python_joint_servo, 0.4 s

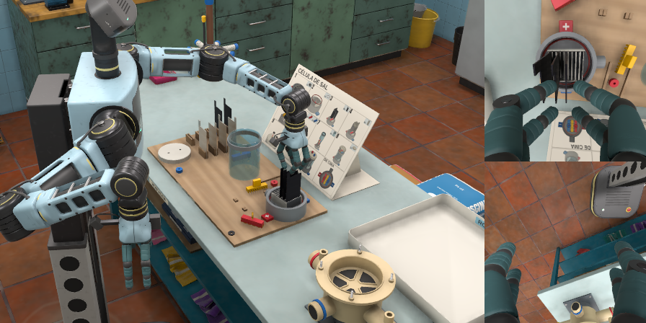R joints 109 147 -81 136 -87 116 79, 132 -491 318, 0 0 -100, 0 100 0, 112, tips 19 -66 131, 19 66 131, -19 66 131, -19 -66 131. L joints 84 15 -95 60 -92 81 167, 572 80 176, 0 0 -100, -51 86 0, 18, tips 19 17 131, 19 -18 131, -19 -16 131, -19 16 131. Torso joints 825. Base. Camera 248 -1570 1248, 8 84 -53, 100 -10 0
right.servo_j([1.908, 2.562, -1.405, 2.382, -1.512, 2.017, 1.381])
right.gripper.move(0.112)
right.move_thumb(0.019, -0.066, 0.131)
right.move_index(0.019, 0.066, 0.131)
right.move_middle(-0.019, 0.066, 0.131)
right.move_ring(-0.019, -0.066, 0.131)
left.servo_j([1.469, 0.258, -1.661, 1.052, -1.599, 1.415, 2.906])
left.gripper.move(0.018)
left.move_thumb(0.019, 0.017, 0.131)
left.move_index(0.019, -0.018, 0.131)
left.move_middle(-0.019, -0.016, 0.131)
left.move_ring(-0.019, 0.016, 0.131)
torso.move(0.825)
base.move(0.000, 0.000, 0.000)

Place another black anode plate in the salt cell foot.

left.servo_j([1.504, 0.289, -1.647, 1.102, -1.584, 1.452, 2.903])
left.gripper.move(0.019)
left.move_middle(-0.019, -0.017, 0.130)
left.move_ring(-0.019, 0.017, 0.131)
